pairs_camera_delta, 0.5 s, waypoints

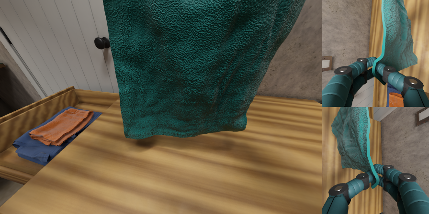R 168 -257 18, -20 31 93, 15 -93 34, 0, tips 0 -8 145, 12 4 147, -12 3 147. L -51 -279 53, 40 37 84, -16 93 -34, 0, tips 0 10 146, 12 -4 148, -12 -4 148. Base. Head 6 34. Camera 1061, 0 -83 -56

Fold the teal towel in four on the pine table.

R: position x=+0 y=+0 z=+0 rotation rx=-0.1 ry=+0.1 rz=+0.1 thumb thumb_x=+0 thumb_y=+27 thumb_z=-17 index index_x=+0 index_y=-22 index_z=-12 middle middle_x=+0 middle_y=-22 middle_z=-12 | L: position x=+0 y=-1 z=-1 thumb thumb_x=+0 thumb_y=-29 thumb_z=-17 index index_x=+0 index_y=+24 index_z=-14 middle middle_x=+0 middle_y=+24 middle_z=-13 | base forward=+0 left=+1 turn_left=+0.0
